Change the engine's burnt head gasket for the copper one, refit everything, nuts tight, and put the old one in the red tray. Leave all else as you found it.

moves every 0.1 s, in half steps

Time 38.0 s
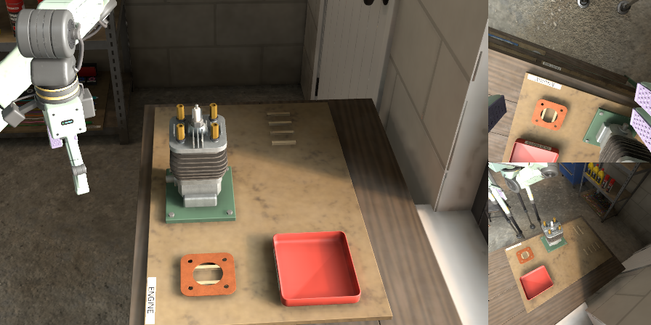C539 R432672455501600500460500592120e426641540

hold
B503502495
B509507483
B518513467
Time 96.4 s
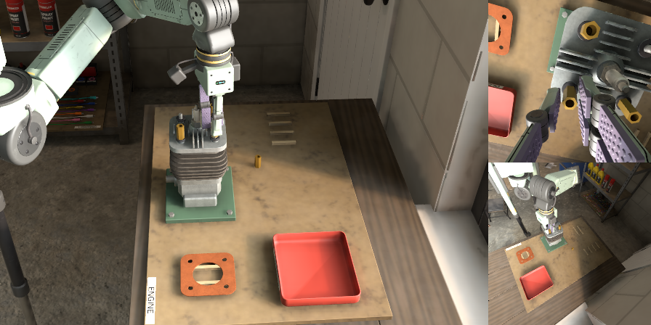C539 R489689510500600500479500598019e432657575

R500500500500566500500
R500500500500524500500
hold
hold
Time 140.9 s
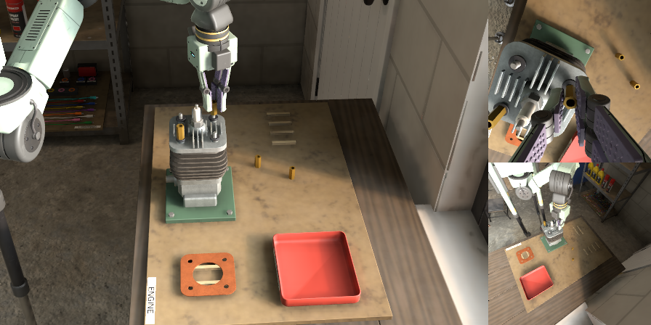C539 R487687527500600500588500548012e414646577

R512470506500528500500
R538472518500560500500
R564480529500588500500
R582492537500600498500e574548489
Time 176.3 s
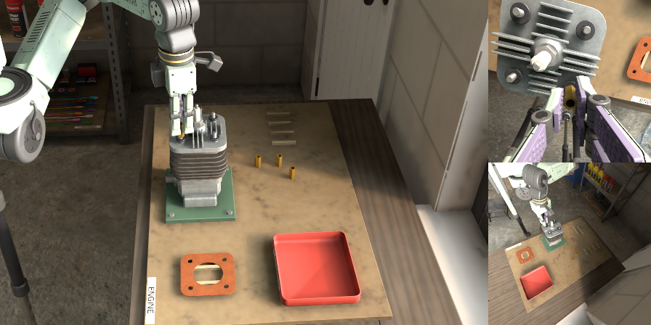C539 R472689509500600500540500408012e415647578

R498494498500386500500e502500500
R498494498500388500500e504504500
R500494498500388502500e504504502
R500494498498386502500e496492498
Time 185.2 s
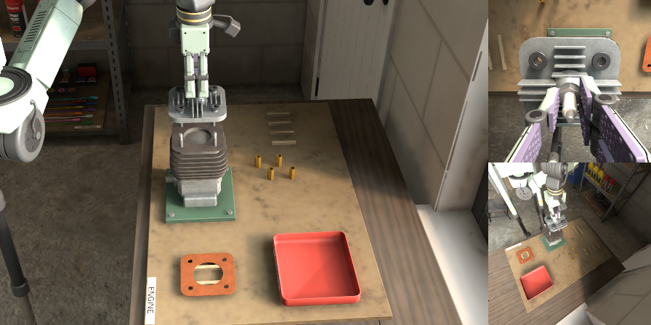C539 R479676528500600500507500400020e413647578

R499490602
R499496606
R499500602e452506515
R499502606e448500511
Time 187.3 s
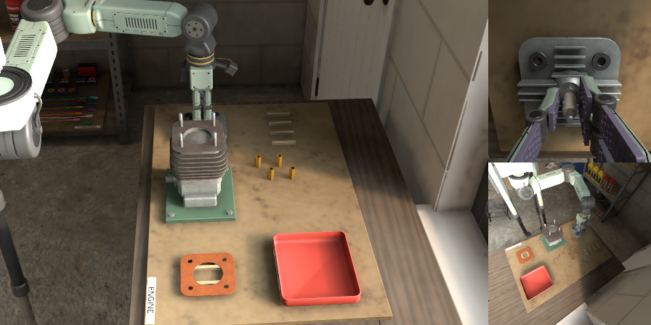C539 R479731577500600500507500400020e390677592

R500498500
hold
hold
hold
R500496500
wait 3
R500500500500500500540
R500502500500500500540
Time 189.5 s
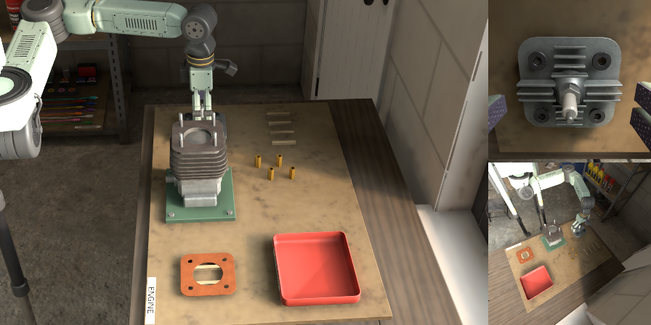C539 R479731577500600500507500400120e390677592

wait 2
R500498500
R500482500
R500460500
R500430500
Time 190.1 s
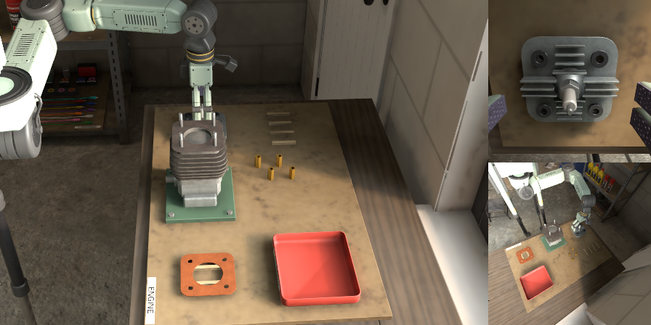C539 R478727577500600500507500400120e390675591

R500406500
R500390498
R500386492
R500390476
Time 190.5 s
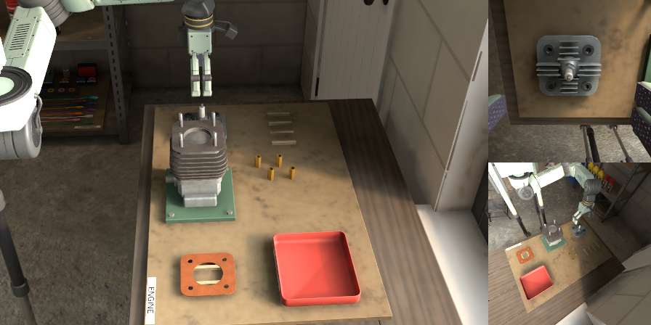C539 R478704577500600500507500400120e391663589

R499400456
R501414428
R501440408e528466484
R501466394e536482488
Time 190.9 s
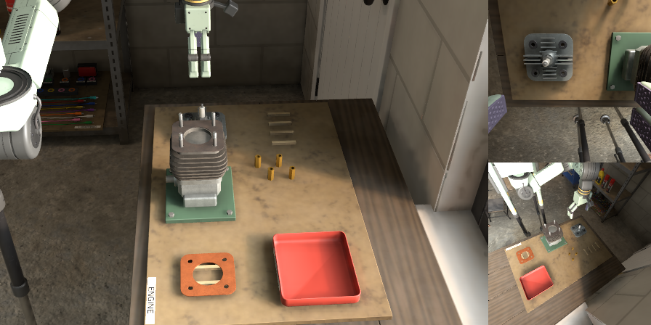C539 R479685562500600500507500400120e396653585

R501486386e538484488
R501496384e546488487
R501500384e552488485
R503510384
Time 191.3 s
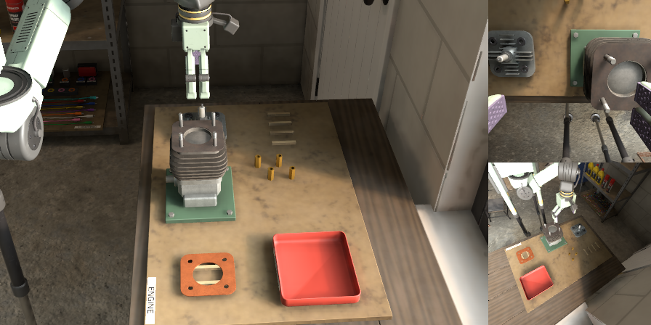C539 R479683537500600501507501400120e406650582

R503520392
R501542418
R499564454
R500566480
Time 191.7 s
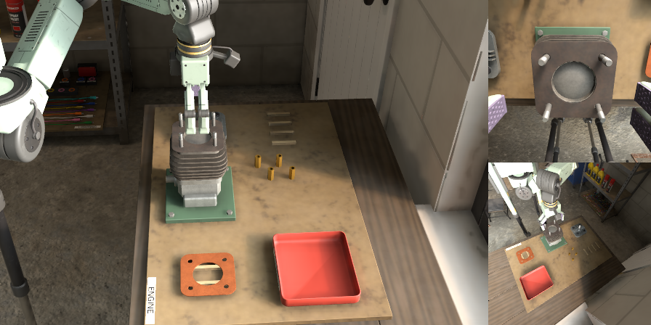C539 R479690519500600501507501400120e414648578

R502552496
R500542502
R500532502
R500520500
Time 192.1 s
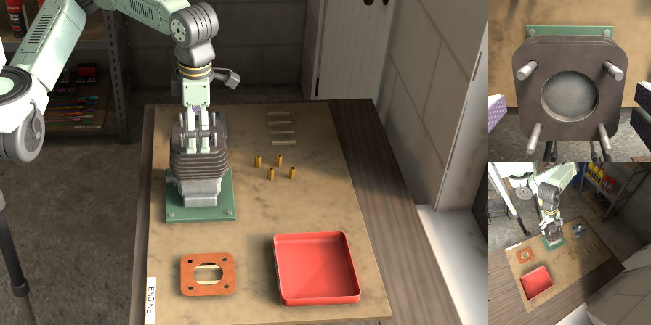C539 R479702518500600500507500400120e415652580

hold
R500500500
hold
R500500500500500500481
R500500500
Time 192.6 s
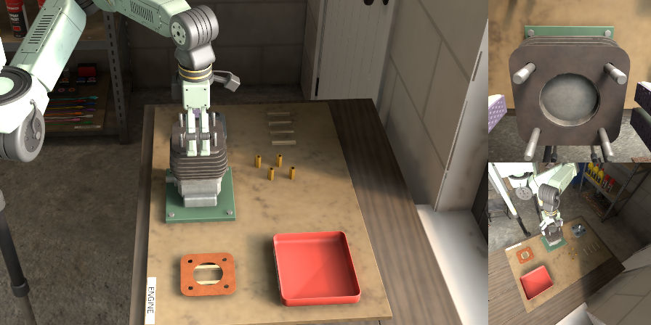C539 R480703518500600500507500400120e415652580

hold
hold
hold
hold
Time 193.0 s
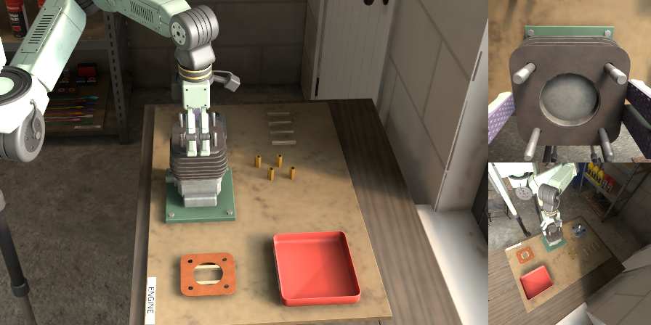C539 R480703518500600500507500400106e415652580

R500498500
R500482500500500500494
R500464500
R500452500
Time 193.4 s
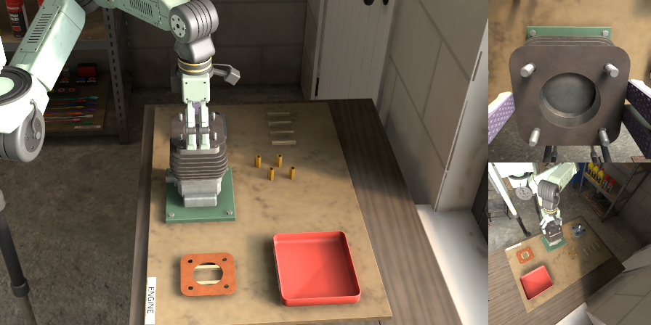C539 R480699518500600500507500400106e414650580

R502446498
R520446482e540502486
R542452462e570504473
R567468439e585486451
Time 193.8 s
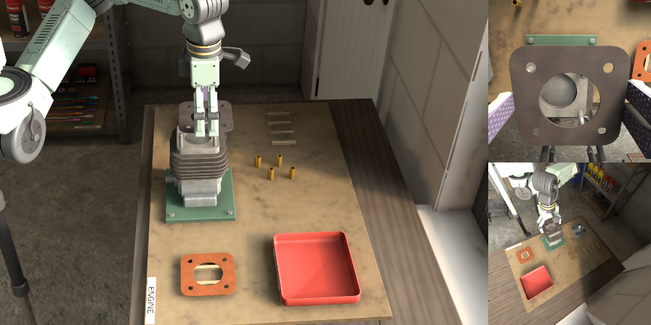C539 R486687513500600500507500400106e422649576

R583484421
R593494411e607502427
R595498411e609520423
R593502413
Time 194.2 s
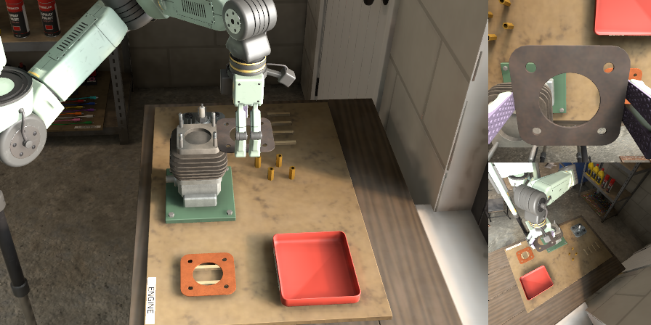C539 R503685496499600500507500400106e445648560

R593502411
R593506413
R591514415
R589534417
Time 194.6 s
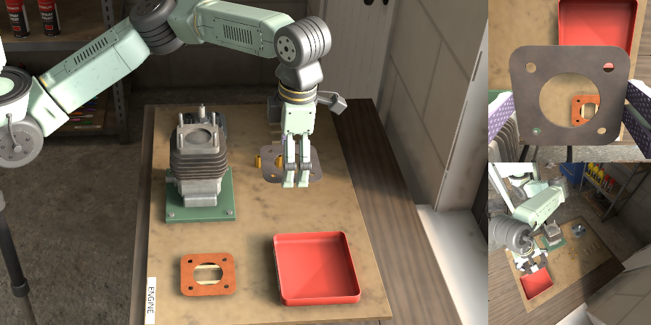C539 R526687475499600500507500400106e462650538

R579558427500502498500
R557582447
R538600466
R520588484
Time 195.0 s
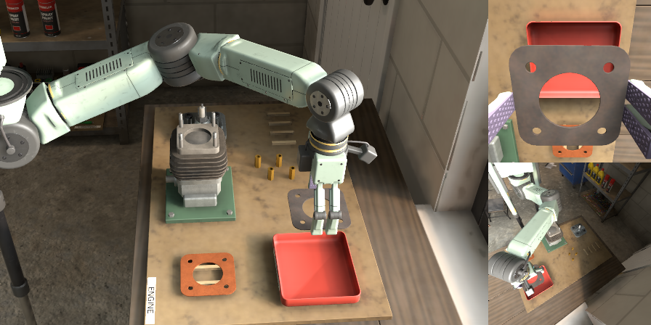C539 R537703465499600500506500400106e471659524

R508562494
R502530500
R498512500
hold
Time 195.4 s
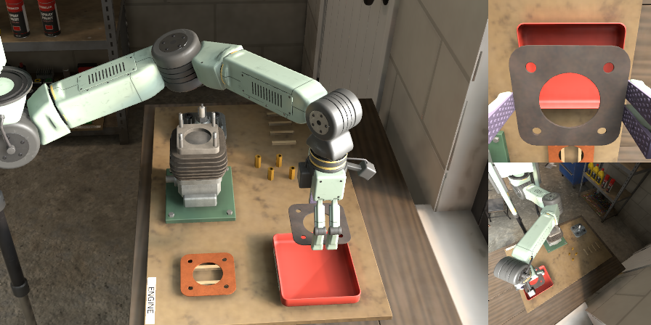C539 R538712464500600500506500400106e472663525

hold
hold
Re494482498
Re488460494
Re484448488
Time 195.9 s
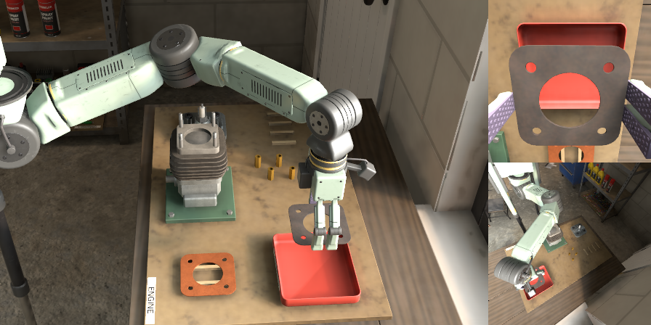C539 R538712464500600500506500400106e471659524

Re482450486
Re480450482
Re482452478
Re482456476
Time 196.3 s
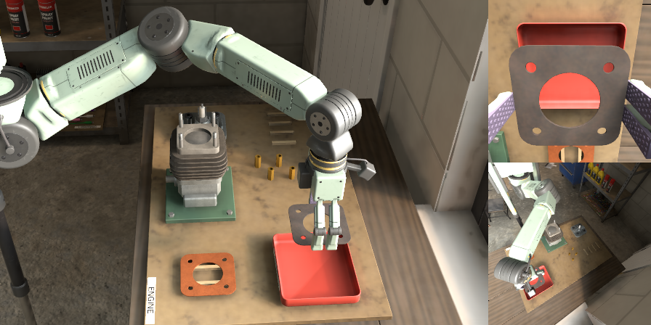C539 R538712464500600500506500400106e467648520

hold
hold
hold
R500518502
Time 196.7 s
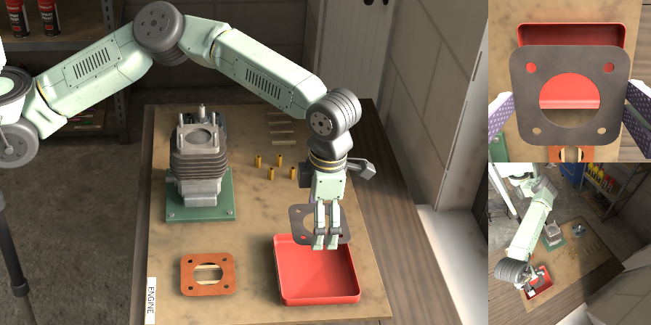C539 R538712464500600500506500400106e466645518

R500540502e512528516
R500564500e520554528
R500578500e524570532
R500582500e520560522
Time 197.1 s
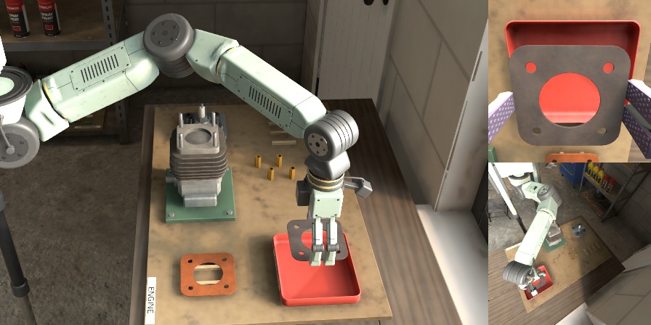C539 R538725464500600500506500400106e470656523

R500580500
R500562498
R500546498
R500532500
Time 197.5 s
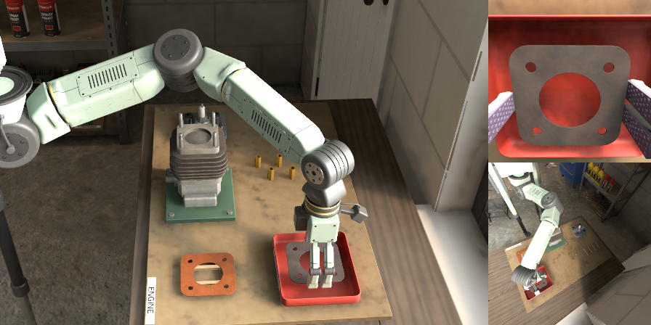C539 R538739464500600500506500400106e473663524

R498526500
R498514500
hold
hold
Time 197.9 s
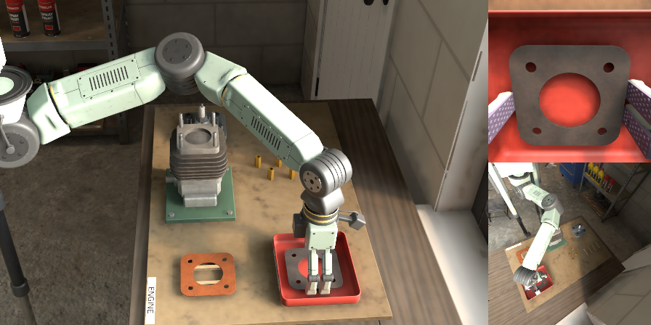C539 R538743464500600500506500400106e473665524

R500502500500498500510
R500500500500498500508
hold
hold
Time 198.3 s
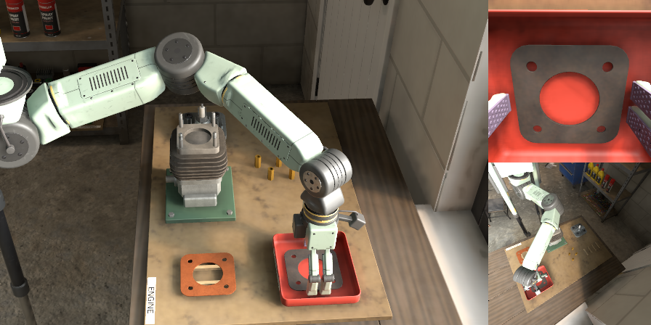C539 R538743464500600500507500400114e473665524

hold
hold
R500490500
R500474500
R496458500
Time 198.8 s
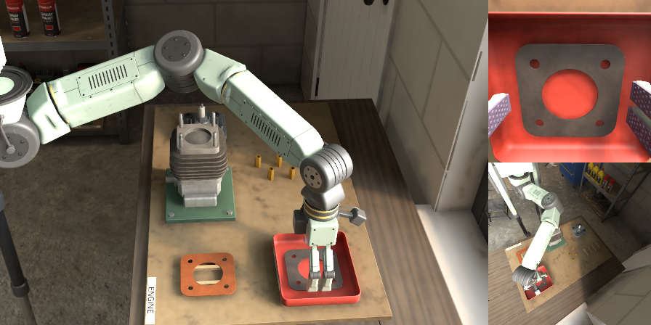C539 R538739464500600500507500400114e473663525

R484448498
R458454496e484482530
R426472497e483498552
R404488493e481504560
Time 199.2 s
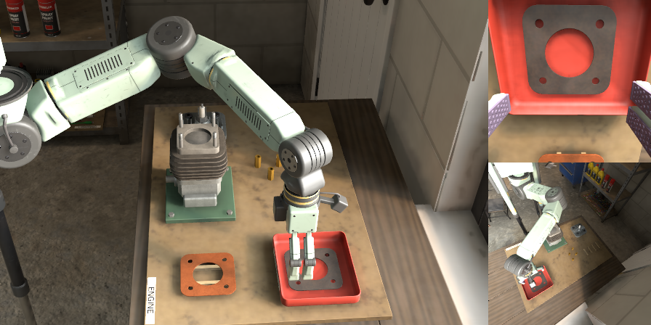C539 R526731463501600500507500400114e469660531

R396496491e483512556
R390498491e481508550
R390500491e482508542
R392502491e486514536
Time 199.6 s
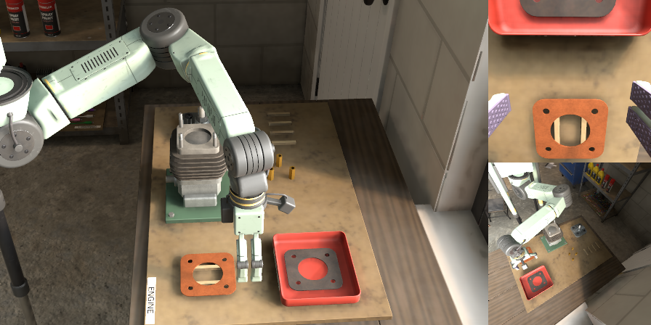C539 R502730461501600500507500400114e465661542

R398506491e488508528
R418514493
R448520497
R476518498
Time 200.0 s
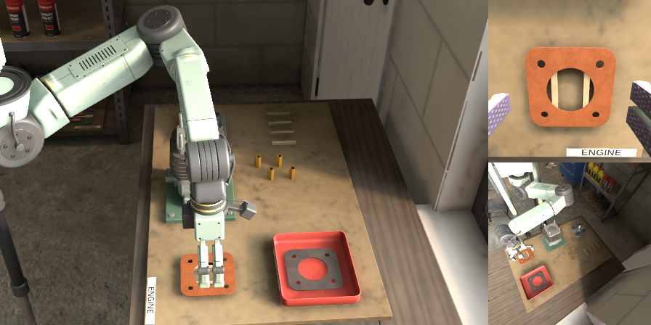C539 R488733460501600500507500400114e463662546

R490510498
hold
hold
hold
R500518500500500500506
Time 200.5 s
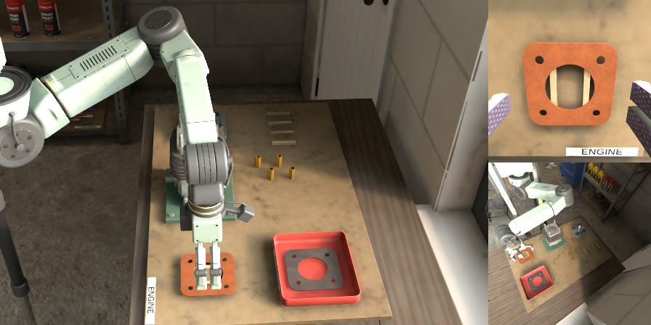C539 R486734460500600500507500400114e463662546

R500536498
R500540498
R502532500
R500520500
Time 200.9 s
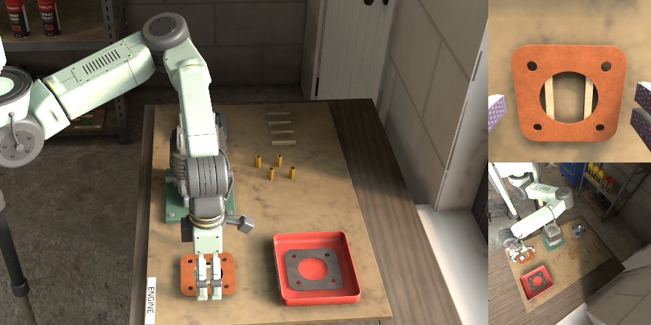C539 R487742460500600500507500400120e464665546

hold
hold
hold
R500500502500500500481
hold
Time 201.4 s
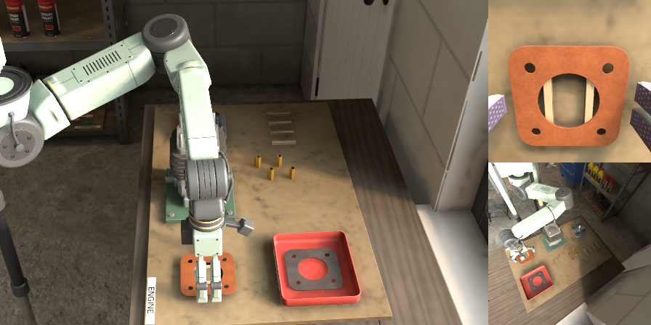C539 R486743460500600500507500400120e465666546

hold
hold
hold
hold
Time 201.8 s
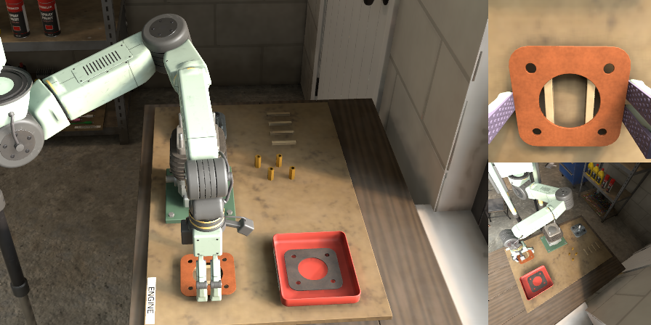C539 R486743460500600500507500400106e465666546

R500488500498500500494
R500470500
R500442500500500500500
R500412500
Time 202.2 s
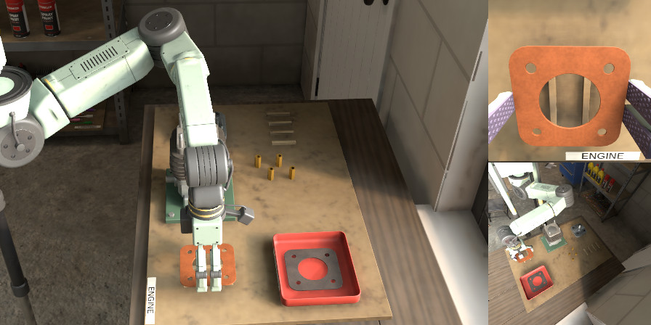C539 R486736460500600499507499400106e463663547

R500396500e490480502
R502388500e496490500
R500384506e490474498
R500384514
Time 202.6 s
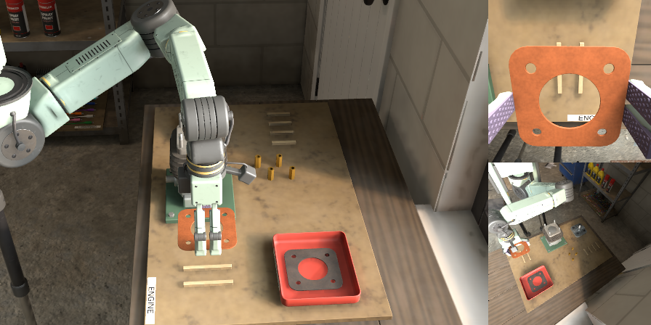C539 R486709461500600499507499400106e461657547

R496392530
R495402552
R493424576
R491448594
